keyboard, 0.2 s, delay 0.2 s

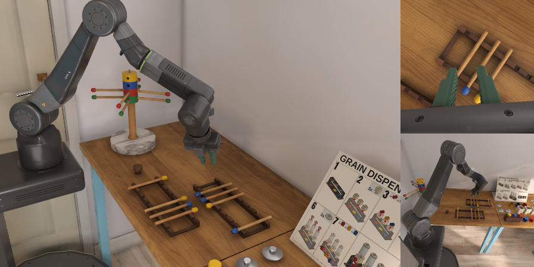R 43 653 1135, 23 91 35, 94 -10 -34, 26. Camera 800, 1 44 90, 100 -2 0

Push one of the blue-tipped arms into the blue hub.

> d23 f23 s45 e10
